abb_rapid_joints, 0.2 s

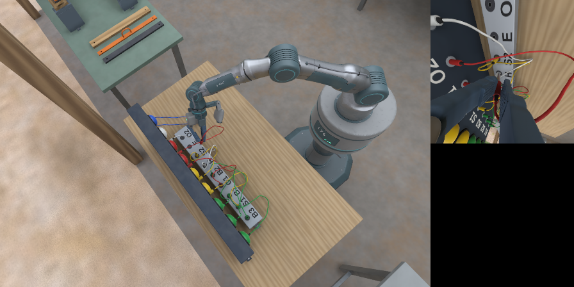R joints 38 58 63 -144 -63 51, 673 -338 166, 33 41 -85, -92 33 -20, 11. Torso joints 232. Base. Camera 836 157 1382, -15 -33 -93, -78 61 -9
MoveAbsJ [38.1,58.2,62.7,-144.0,-63.4,50.8], vmax, fine, tool0;
g_MoveTo 11.1;
Set_torso [232.1];
Set_base [0.0,0.0,0.0];

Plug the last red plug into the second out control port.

MoveAbsJ [38.5,59.3,59.6,-145.3,-62.9,61.9], vmax, fine, tool0;
g_MoveTo 0.3;
Set_base [0.1,0.0,0.0];
